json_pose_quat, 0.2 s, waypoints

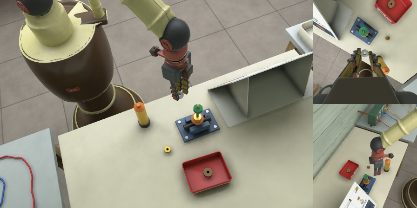R 440 449 197, 1 0 -100, 73 -69 0, 25. Camera 932 381 995, -50 -2 -87, 16 98 -11
{"arm": {"position": [0.440, 0.449, 0.197], "rotation": [0.000, -0.918, -0.396, -0.004], "gripper": 0.025}}

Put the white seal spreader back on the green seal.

{"arm": {"position": [0.468, 0.479, 0.218], "rotation": [0.000, -0.918, -0.395, -0.003], "gripper": 0.021}}
